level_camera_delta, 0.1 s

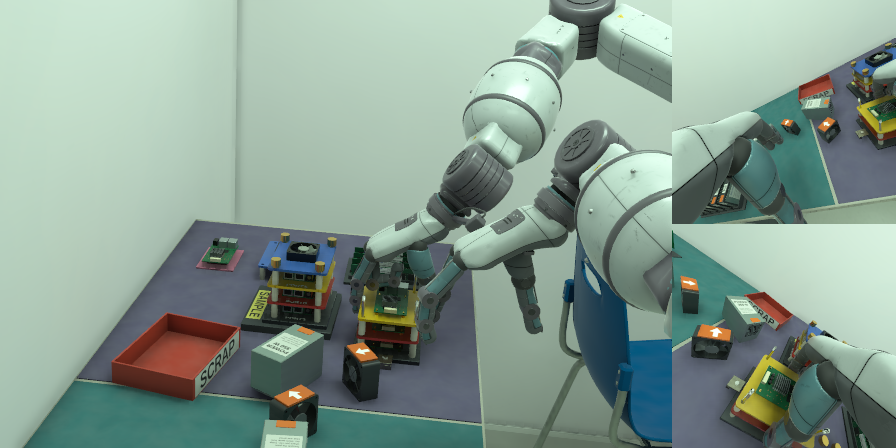R 123 632 1275, 0 100 0, -99 0 12, 59, tips 21 2 154, 21 110 154, 9 54 83. L 215 516 1006, 0 100 0, 99 0 15, 119, tips 22 14 152, 30 -130 154, 6 -130 154. Camera 695, 2 36 93, 100 -5 0

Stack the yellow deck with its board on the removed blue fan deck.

R500487500500500500485t501528500i502471499m500500497 L500500500
